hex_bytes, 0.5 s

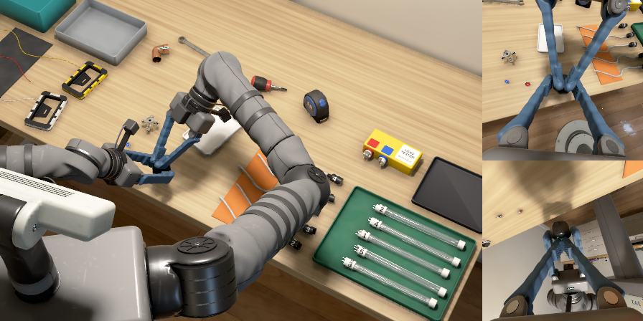R -179 1458 1058, -55 72 -43, 62 1 -79, 0. L -181 1483 1057, 54 72 44, 63 0 -78, 42. Camera 1564, 0 81 59, 100 0 0

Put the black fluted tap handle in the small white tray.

6F08B458081182B7FAFFF8117FB806800800800BCA
